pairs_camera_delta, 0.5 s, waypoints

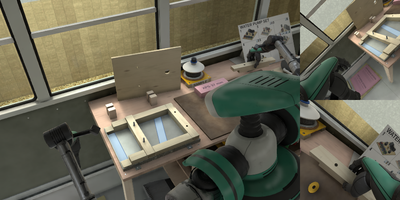R 621 -216 1643, 5 80 60, -39 -54 75, 31, tips 18 23 124, 21 70 126, 4 69 125, -13 68 121, -27 66 109. L -257 198 966, 7 81 58, 26 54 -80, 80, tips 15 1 125, 21 -94 125, 4 -94 126, -13 -95 121, -28 -95 107. Base. Camera 950, -6 -79 -60

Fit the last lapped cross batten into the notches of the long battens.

R: position x=-49 y=-40 z=-61 rotation rx=-0.5 ry=-4.7 rz=-3.4 grip=-15 thumb thumb_x=-4 thumb_y=+26 thumb_z=-8 index index_x=-1 index_y=-17 index_z=-4 middle middle_x=+1 middle_y=-7 middle_z=-2 ring ring_x=+0 ring_y=-2 ring_z=+0 little little_x=+0 little_y=-1 little_z=+0 | L: position x=+0 y=+0 z=+0 grip=+1 thumb thumb_x=+0 thumb_y=+1 thumb_z=+0 index index_x=+0 index_y=+0 index_z=+0 middle middle_x=+0 middle_y=+0 middle_z=+0 little little_x=+0 little_y=-1 little_z=+0 | base forward=+0 left=+0 turn_left=+0.0
